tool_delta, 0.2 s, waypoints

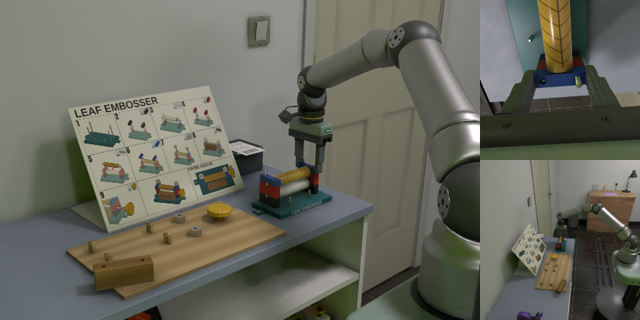R 182 489 1417, 0 100 0, -66 0 75, 57. Base. Camera 576, 0 32 95, 100 0 0

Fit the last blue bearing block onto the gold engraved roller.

R500500501500500500515
